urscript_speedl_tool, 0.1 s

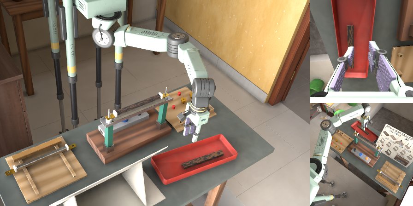R 251 1026 965, 0 100 0, -48 0 88, 32. Base. Camera 1166, 7 67 74, 100 -10 0

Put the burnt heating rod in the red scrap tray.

speedl(in_tool([0.121, 0.100, -0.161, 0.08, -0.04, -0.14]), a=5)
rq_move(186)
set_base([0.000, 0.000, 0.00])
